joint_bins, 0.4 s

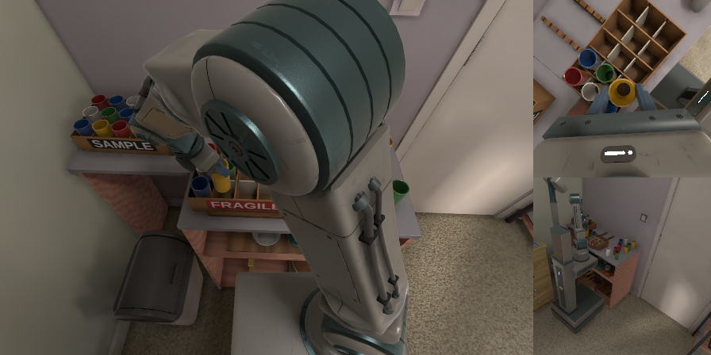R joints -68 18 -20 115 -23 53 111, 396 269 178, 28 -30 -91, -74 -68 -1, 48. Torso joints 484. Base. Head 0 54. Camera -4 150 685, 58 0 -81, 0 -100 0

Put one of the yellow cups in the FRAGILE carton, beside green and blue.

129 145 128 137 126 103 138 98 128 128 128 128 128 128
